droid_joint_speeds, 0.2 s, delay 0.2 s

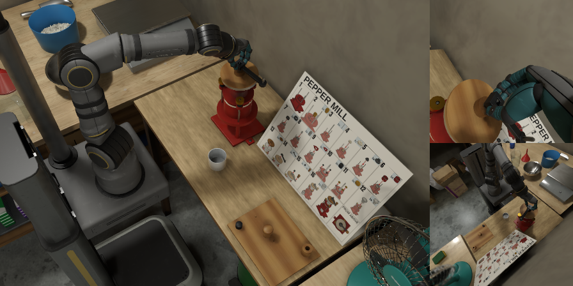R joints 60 -15 46 107 38 45 -45, 487 7 297, 15 -2 -99, 95 27 14, 18, tips 14 23 104, 20 54 105, 5 53 105. Torso joints 571. Base. Camera -64 -731 1183, 31 49 -81, 85 -53 0

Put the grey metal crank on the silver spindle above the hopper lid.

[0.05, 0.21, 0.20, -0.23, -0.42, 0.20, 0.12, 0.96, -0.004, 0.005, -0.001, 0.000, 0.000, 0.000, 0.001, -0.003, -0.005, 0.000, 0.000, 0.000, 0.00]
